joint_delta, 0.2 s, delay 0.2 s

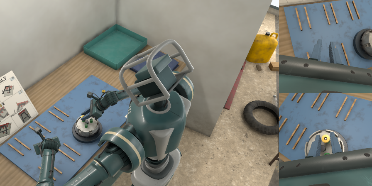R joints 40 30 -67 118 23 -67 -141, 446 3 970, 56 44 -71, 62 -79 0, 25. L joints 52 77 -72 124 52 -41 -148, 457 263 997, 59 -30 -75, -44 -90 1, 21. Torso joints 492. Base. Camera -285 737 2233, 34 -61 -72, -82 -56 9

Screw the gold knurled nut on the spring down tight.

R574446500440640372473509
